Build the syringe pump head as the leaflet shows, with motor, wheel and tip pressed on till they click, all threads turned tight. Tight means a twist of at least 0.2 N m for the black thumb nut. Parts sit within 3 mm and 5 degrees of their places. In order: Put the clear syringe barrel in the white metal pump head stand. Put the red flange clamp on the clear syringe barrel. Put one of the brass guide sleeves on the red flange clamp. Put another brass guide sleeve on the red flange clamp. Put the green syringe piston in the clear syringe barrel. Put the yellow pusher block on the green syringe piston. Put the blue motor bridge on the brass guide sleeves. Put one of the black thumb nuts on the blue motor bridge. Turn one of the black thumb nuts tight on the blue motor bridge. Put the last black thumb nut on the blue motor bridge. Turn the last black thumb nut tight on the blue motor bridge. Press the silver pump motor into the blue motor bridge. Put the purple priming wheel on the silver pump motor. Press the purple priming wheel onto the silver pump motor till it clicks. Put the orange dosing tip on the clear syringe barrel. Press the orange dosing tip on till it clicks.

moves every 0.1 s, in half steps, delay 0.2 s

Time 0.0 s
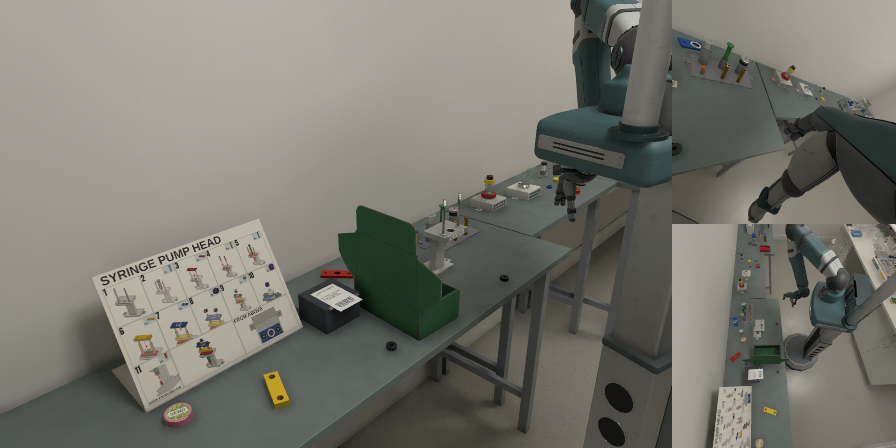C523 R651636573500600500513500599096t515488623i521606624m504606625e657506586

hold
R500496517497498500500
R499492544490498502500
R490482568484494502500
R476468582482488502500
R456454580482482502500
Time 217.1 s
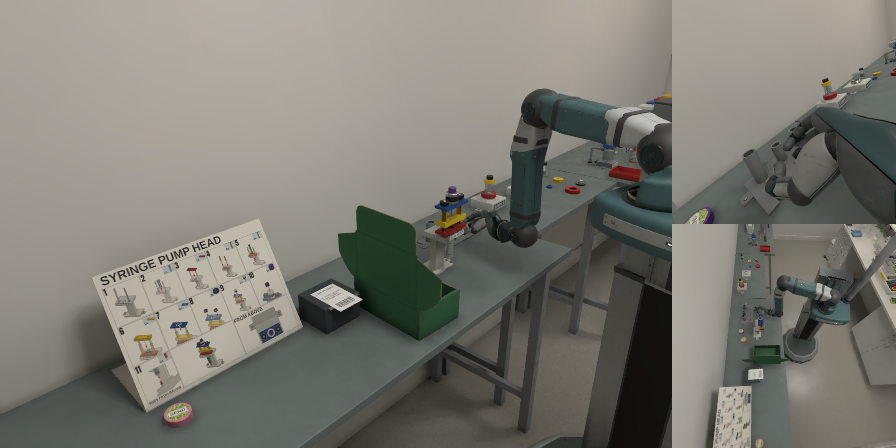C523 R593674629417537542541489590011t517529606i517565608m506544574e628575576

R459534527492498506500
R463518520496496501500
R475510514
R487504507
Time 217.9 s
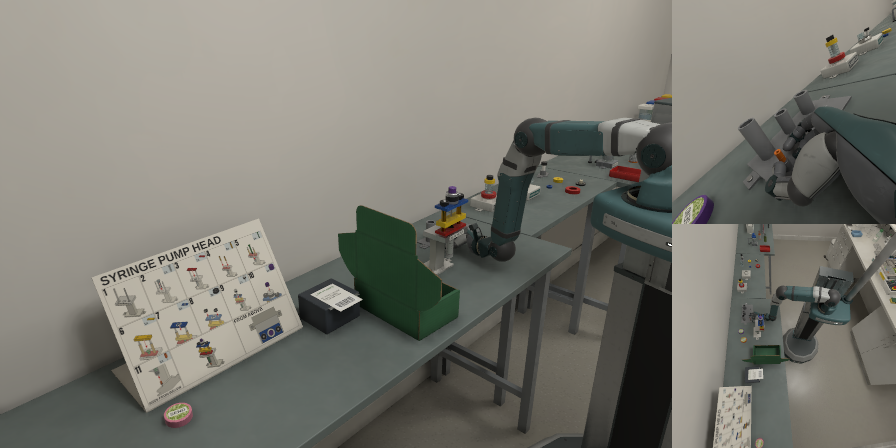C523 R582686636414534538540500592011t517529606i517565608m506544574e625585574

hold
Ri501494500
Rt500502500i500494500
Ri500495500
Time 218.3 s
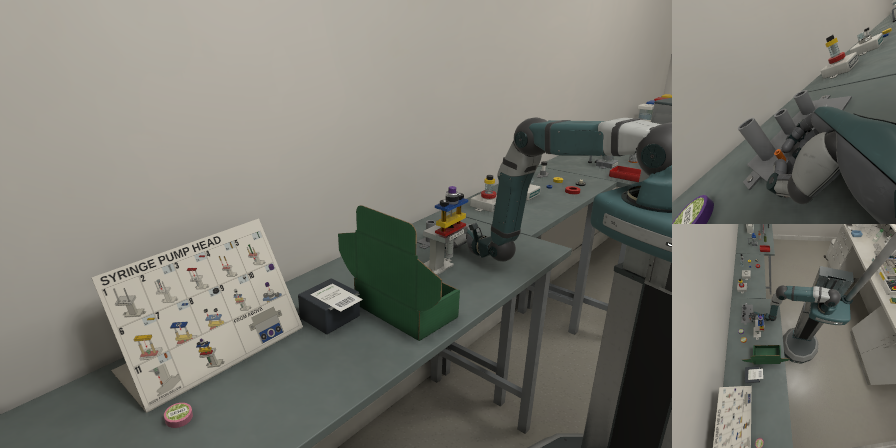C523 R582686636414534538540500592004t517533607i518560608m506544574e625585574

Rt500502500i500494500
Rt500503500i501494499
Rt500502500i500499499
Rt501501499i501498498m500500499
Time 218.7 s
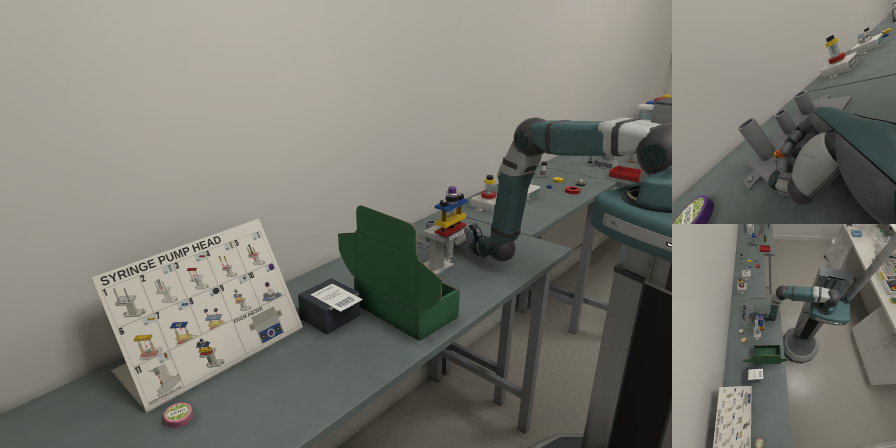C523 R582686636414534538540500592000t517535607i519554609m506544574e625585574

Rt501503497i501496497m500500497
R500498500t500504496i501494496
R500482500m500500497
R501464496t500506498i501493497m500500497
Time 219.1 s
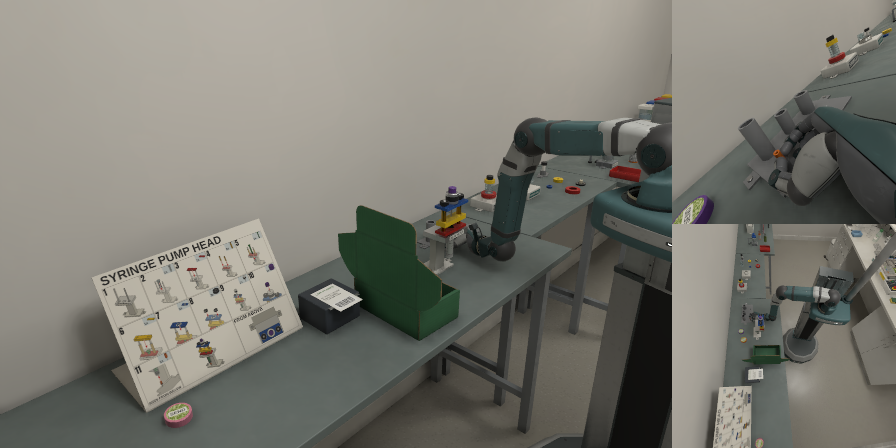C523 R582686636414534538540500592000t518535606i519554608m507544572e625585574

R508452483m500500497
R512448465499500501500m500500497
R518452439499498501500t501506497m500500497
R519462415497496500500
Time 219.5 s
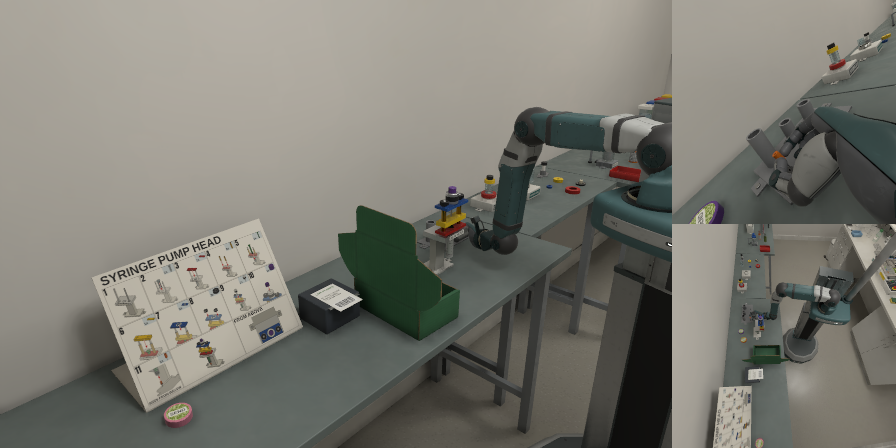C523 R584678633414534538540501592000t517535607i519554609m507544568e625575575

R516476398499494499500m500500497
R509490394501490499500
R503508394501488499500
R496524395501488499500m500501498
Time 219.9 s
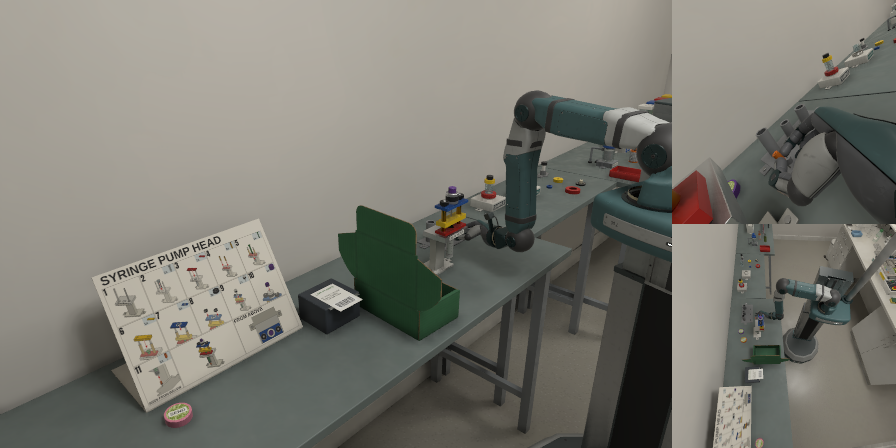C523 R588672614413535534536501593000t518535607i519554609m507544565e622568573

R489540403500486500500
R479550415501486501500
R474548441501488501500
R469536466501490504500
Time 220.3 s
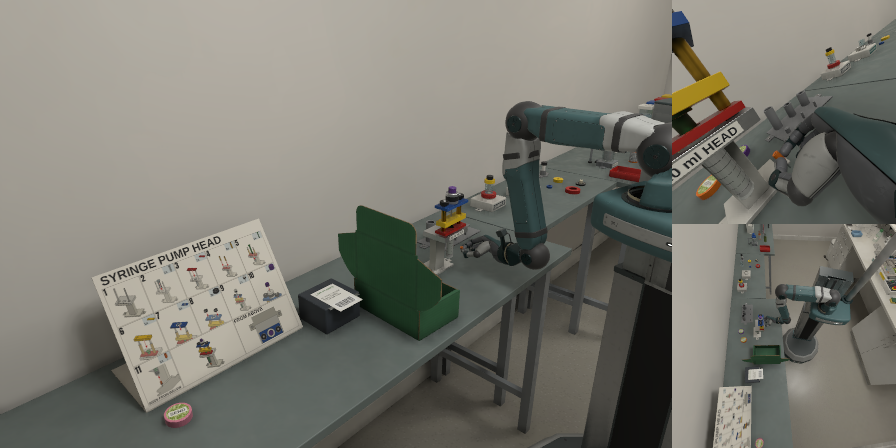C523 R587679593410536526528500596000t518535607i519554609m507545563e615577569

R463518489500492503500
R460506503500492500500
R466500509
R475500506500496500500
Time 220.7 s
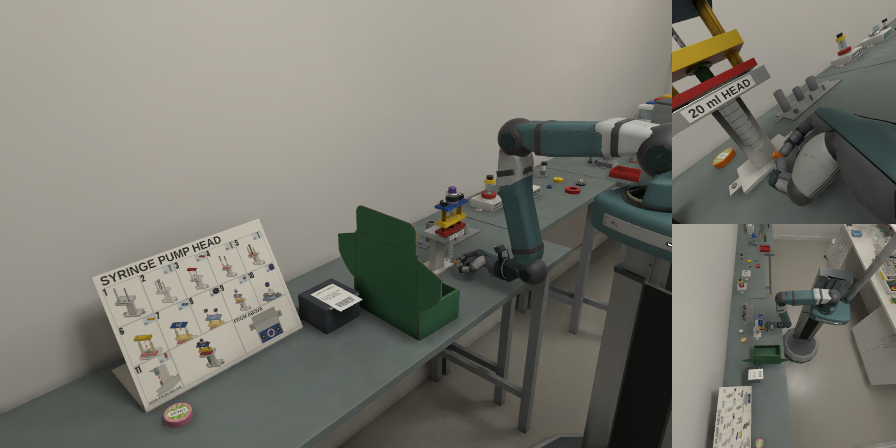C523 R580684590408534520521500598000t518535607i519554609m507545563e611583565

R486500503
hold
hold
R503498500497502506500
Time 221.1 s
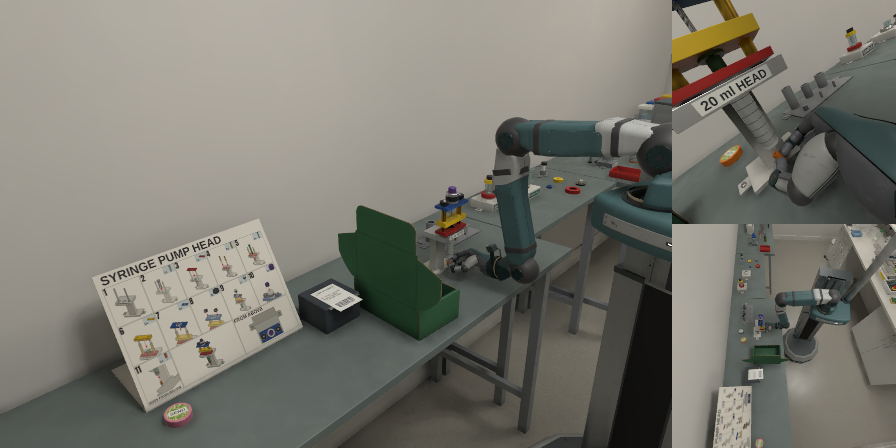C523 R576684590408534519520500598000t518535607i519554609m507545563e610582564

R504498501494504509500
R504500501496504507500
hold
hold
R500498500500500500500
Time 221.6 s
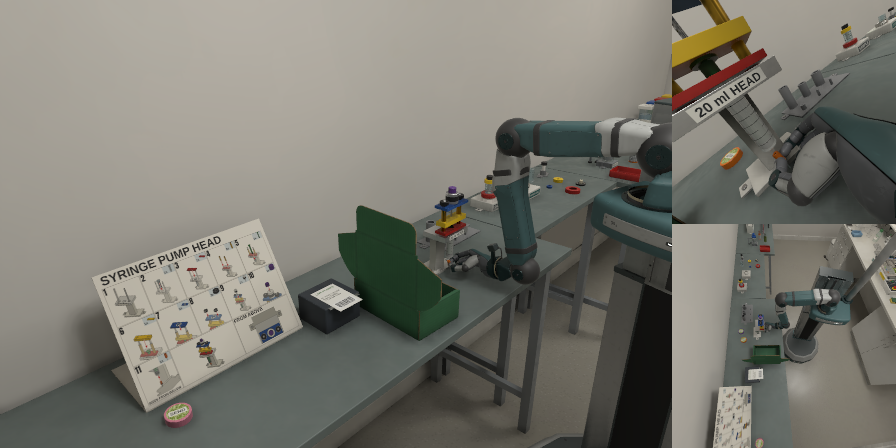C523 R577684590407531519521503598000t518535607i519554609m507545563e610583565

hold
R499498501
R497496500
R497494500499500501500
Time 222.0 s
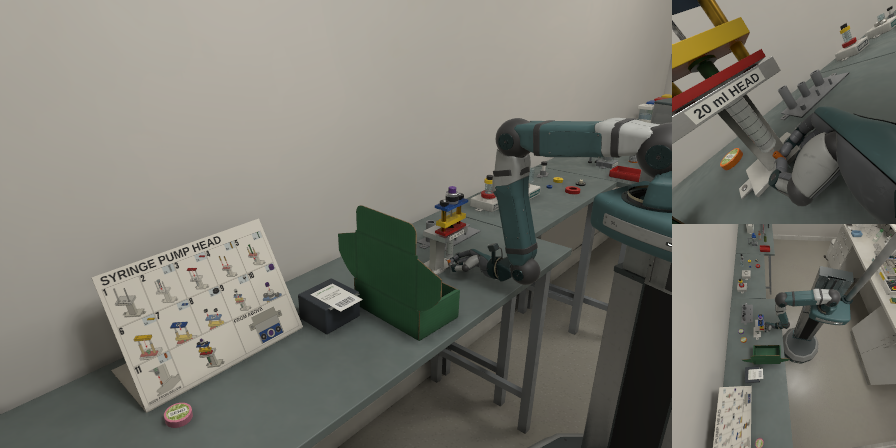C523 R577684591407530519521503598000t518535607i519554609m507545563e610583565

R500494500
R500494500
R500494500
R500494500
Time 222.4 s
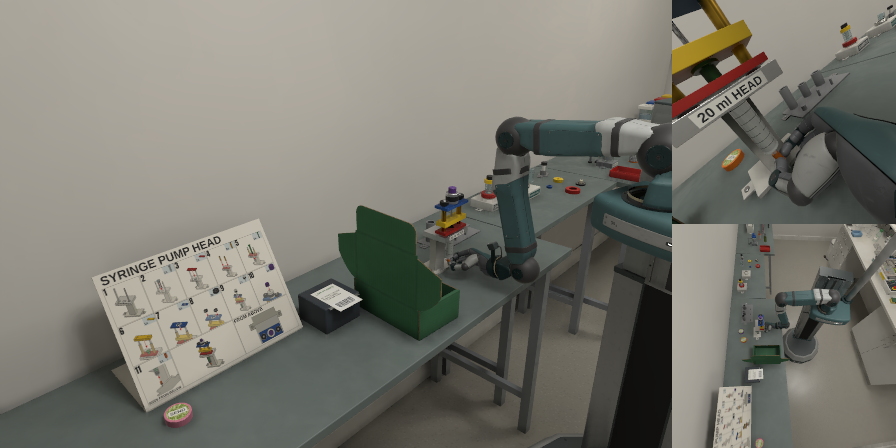C523 R576683591407530519521504598000t517535607i519554609m507545563e610582565

R500494500
R500494500
Ri501493496
hold
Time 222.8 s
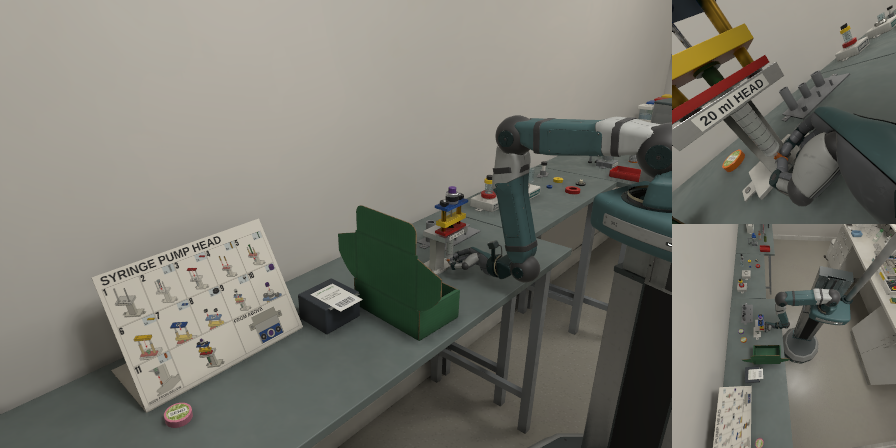C523 R576682591407530519521504598000t517535606i519554609m507545563e610581565

hold
R508508497
R520512494500502500500
R535508493501506499500
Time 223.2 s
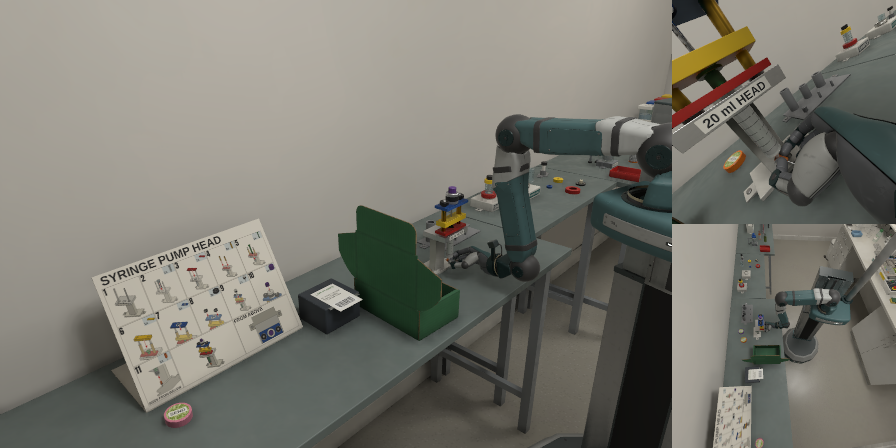C523 R576681591407530519521504598000t517535606i519553609m507545563e610581565

R545498497500508497500
R543478517500510494500
R532458542501510493500
R521452571501512493500
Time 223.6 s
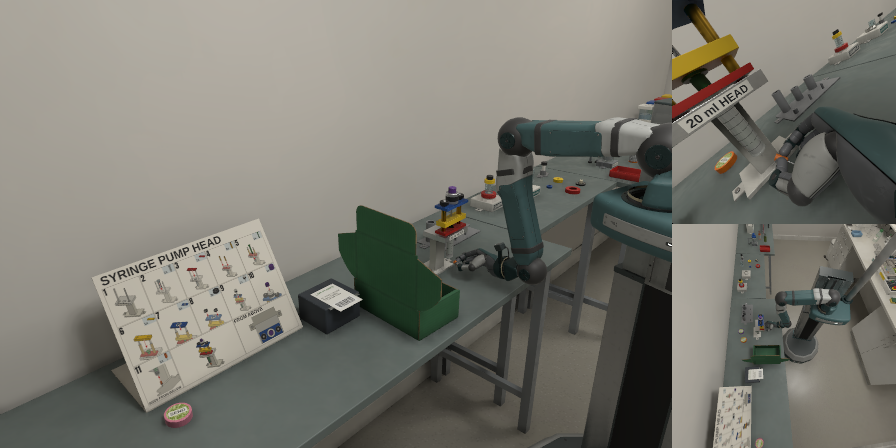C523 R584682590408531523526504597000t517535606i519553609m507545563e614581568

R514456592501512496500
R504462605501512499500
R494466609501510499500
R486472612500508500500
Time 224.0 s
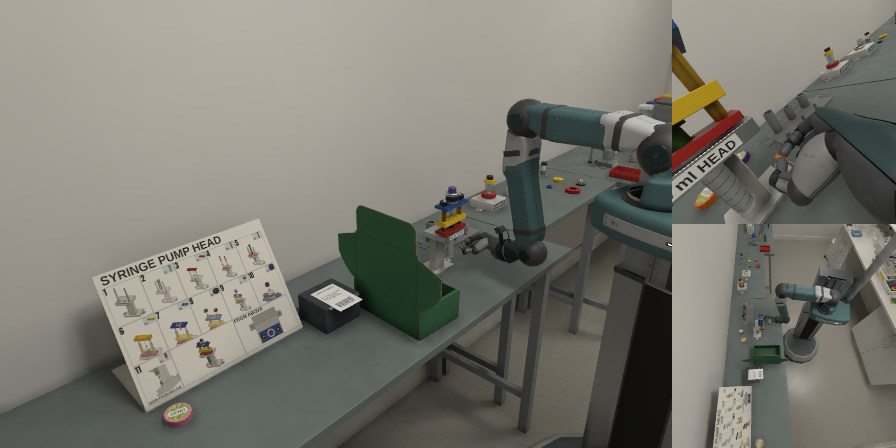C523 R588673606412535531534501594000t518535606i519553609m507545563e620569572

R481476610500508500500
R476484611
R474492606501504499500
R477506587
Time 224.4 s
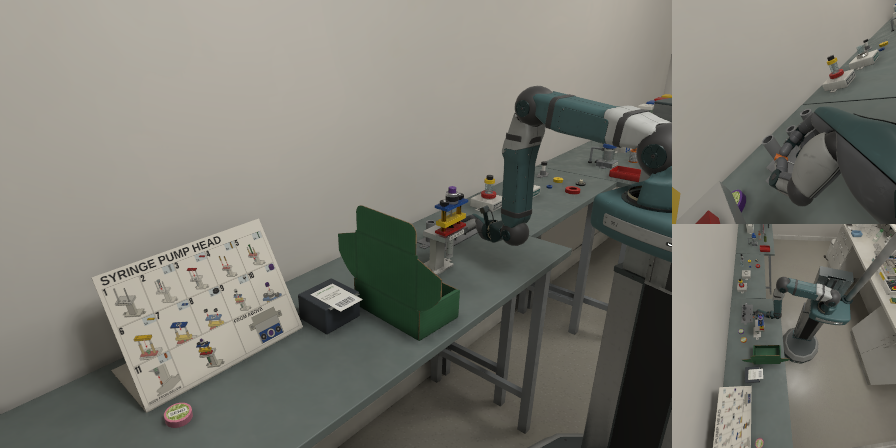C523 R584668629413534536539501592000t518535606i519553609m507545563e624565574

R484518562501502499500
R493524535
R500526514
R503516503
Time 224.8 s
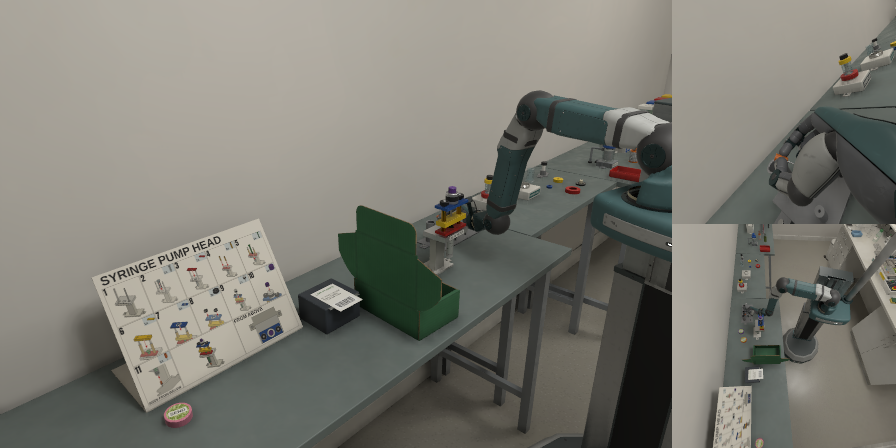C523 R578669645414534538540500591000t518535606i519553609m507545563e625571575

hold
R501500499
hold
hold
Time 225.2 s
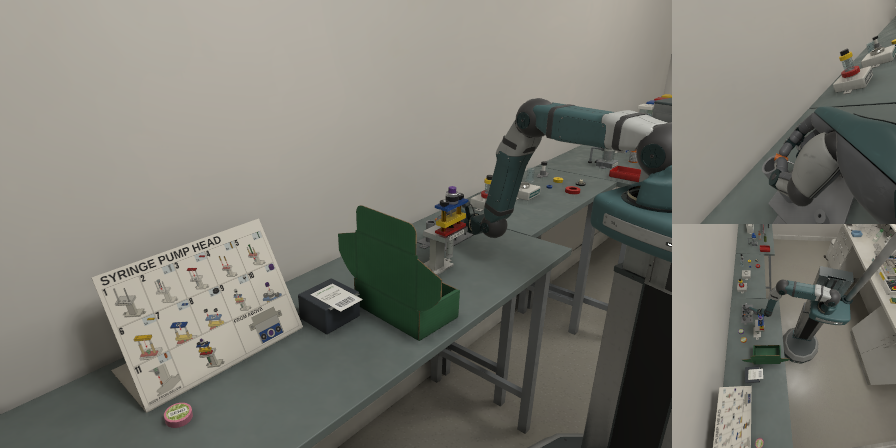C523 R578672646414535538541500591000t518535606i519553609m507545563e625573575

R500506500
R501512499
R501514499
R500510500
R500508500
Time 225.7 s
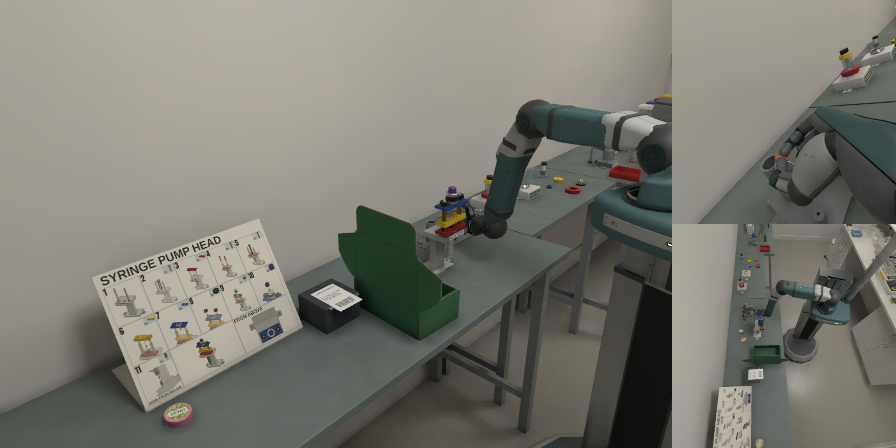C523 R579674646414535538541500591000t518535606i519553609m507545563e625575575

R500508500
R499508501
R497506500
R497504500
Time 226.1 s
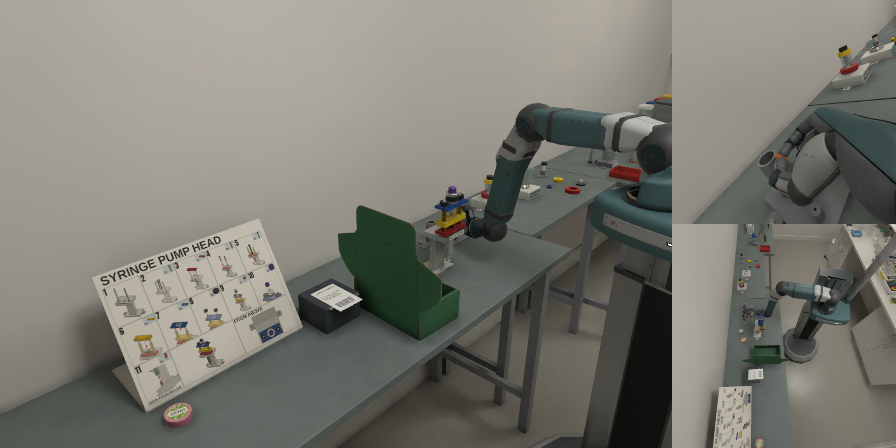C523 R578675646414535538541500591000t518535606i519553609m507545563e625577575

R496504501
R497504503
hold
hold
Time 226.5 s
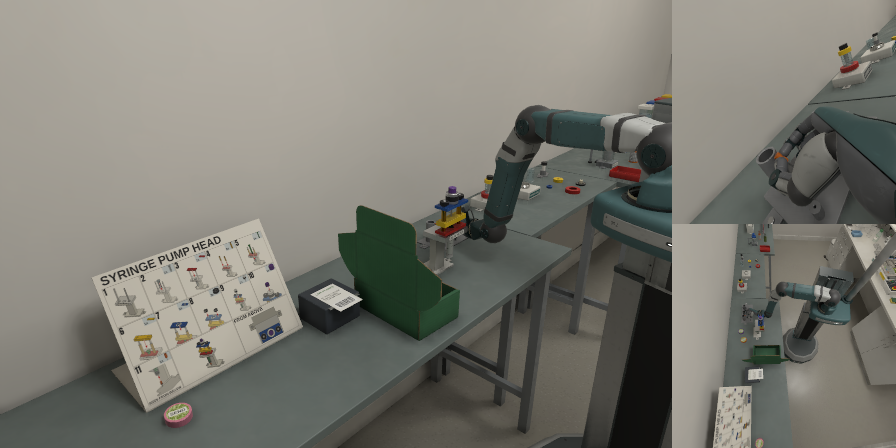C523 R578676646414535538540500591000t518535606i519553608m507545563e625578575

R500500500
R506500497
R513500496500502500500
R511500494
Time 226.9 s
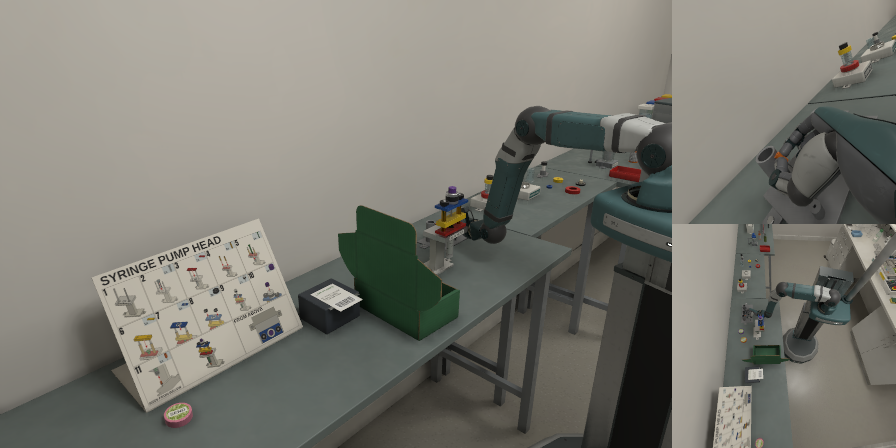C523 R578677646414535538541500591000t518535606i519553608m507545563e625578575

hold
R500498500
hold
hold
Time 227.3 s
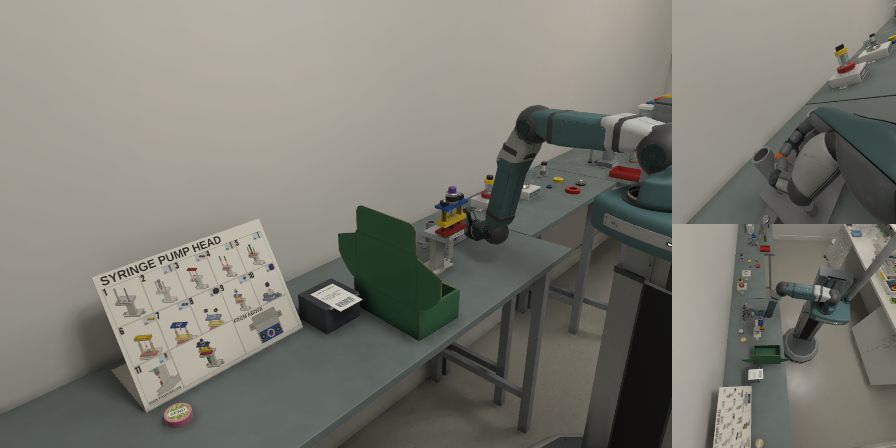C523 R580677645414535539541500591000t518535606i519553608m507545563e626577575

hold
R508486477
R516474452500498500500
R525472426t501505498i502493495
R526476411500496500500
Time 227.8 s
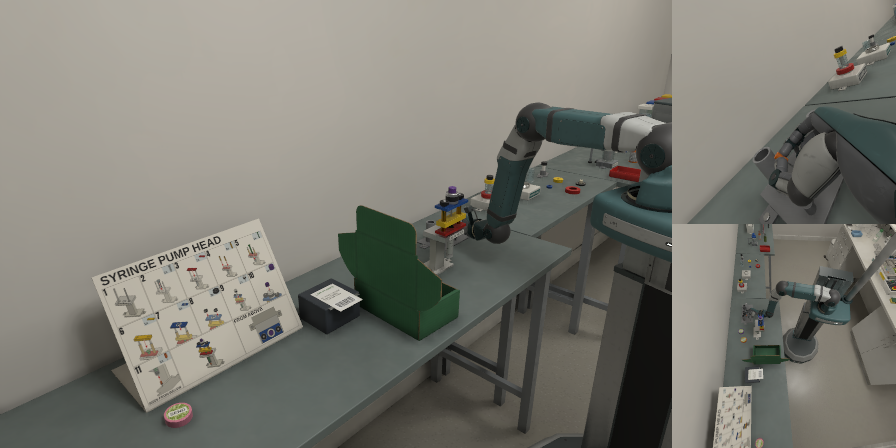C523 R582674641414535538541500591000t518535606i519553608m507545563e625573575

R523486399500496500500
R519494395500494500500
R513502392499492499500
R507506392500490497500
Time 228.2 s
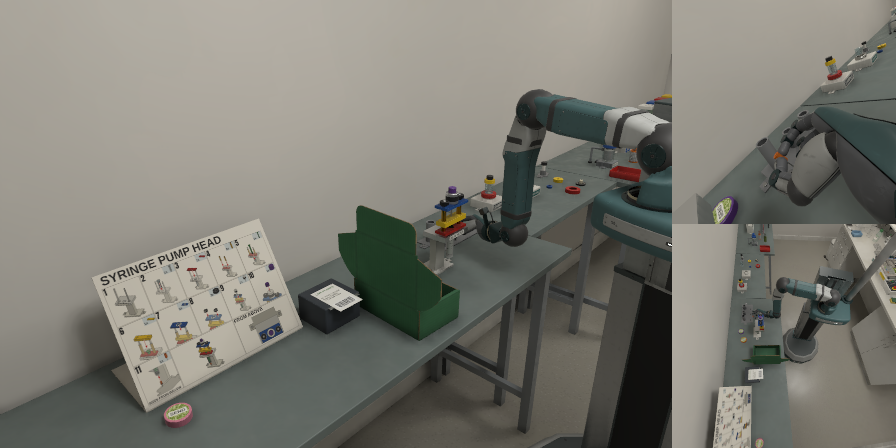C523 R587671621414535536538500592000t518535606i521552608m507545563e624567574

R502510392501488499500
R496514395500486500500
R492520408499488501500
R487526425500488503500
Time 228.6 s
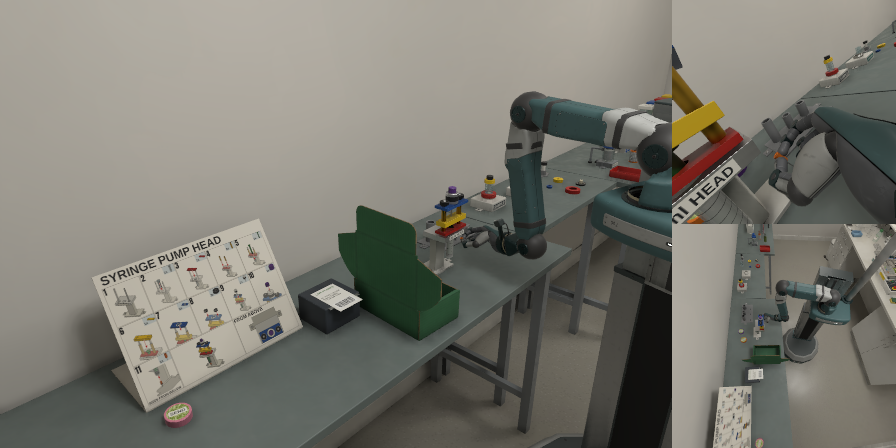C523 R589672599412537529531499595000t518535606i521552608m507545563e618570571

R478524454501490504500
R473518479501492504500
R472510497500494503500
R477504503
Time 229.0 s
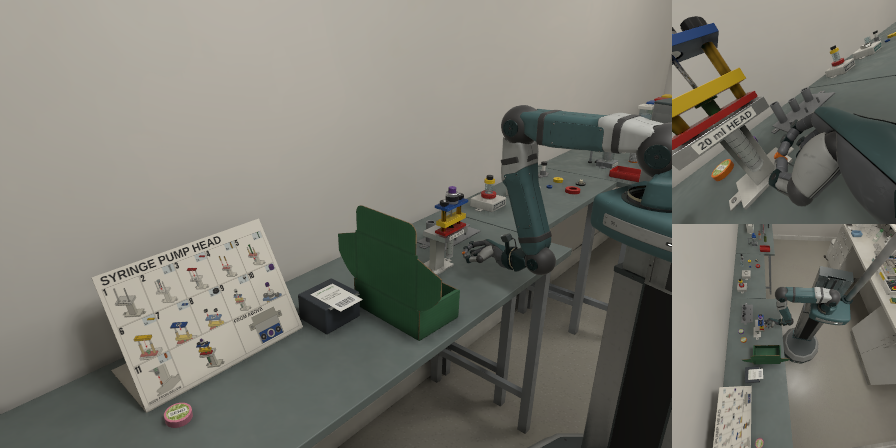C523 R585677589409534523525500597000t518535606i521552608m507545563e613577567

R486500503
hold
Rt502506498
hold
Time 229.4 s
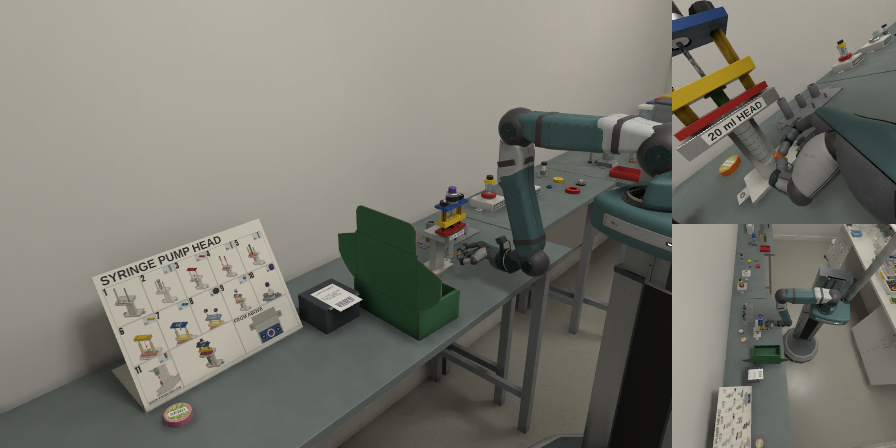C523 R582677589408534521523500597000t518535606i521552608m507545563e612577566

hold
R496500501500500500500
R493502504
R493502504
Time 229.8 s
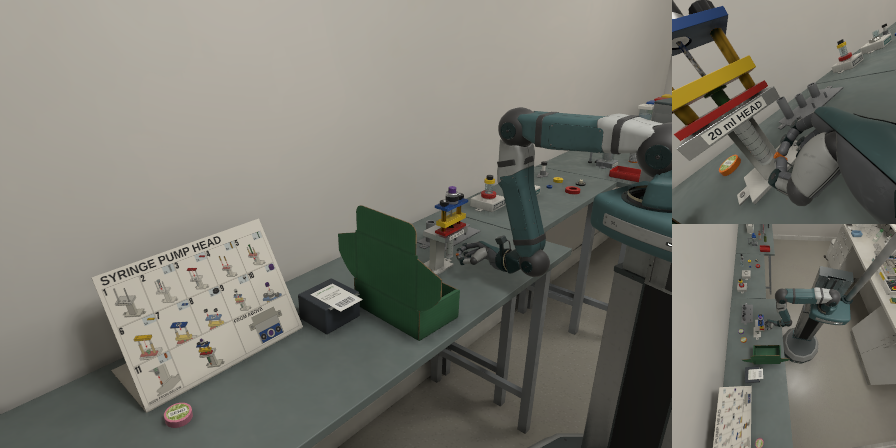C523 R582677589408534521523500597000t518535606i521552608m507545563e611577566

R494502503
R494502500500498500500
R496504499
R497504500
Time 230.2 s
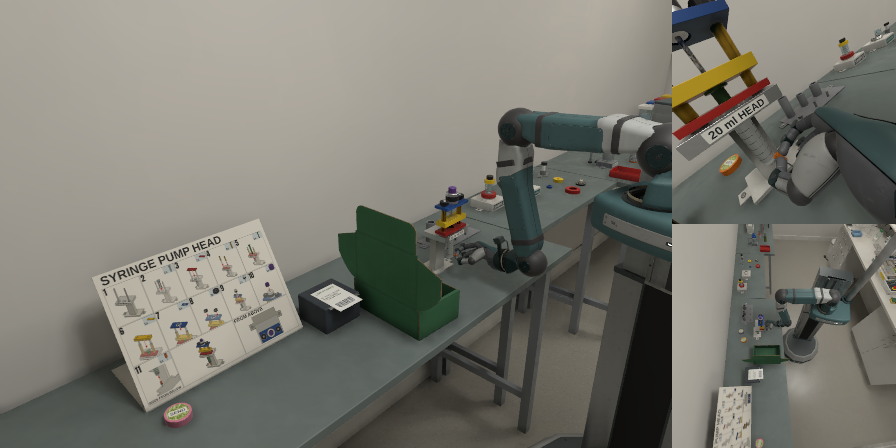C523 R581678590408534521522500598000t518535606i521552608m507545563e611577566

R497504503
hold
R497502500t501504499i498495497
R497502500i499495497
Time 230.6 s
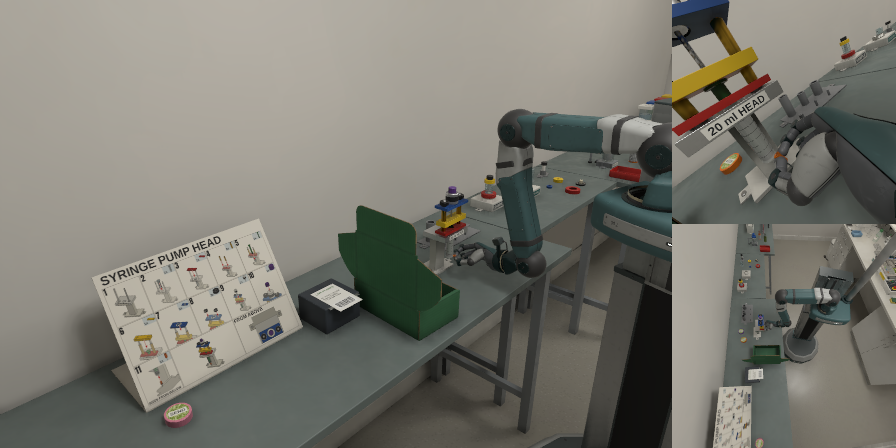C523 R580679590408534521522500598000t518535606i521552608m507545563e611578566

Rt501505498
Ri501495497
hold
R503500500
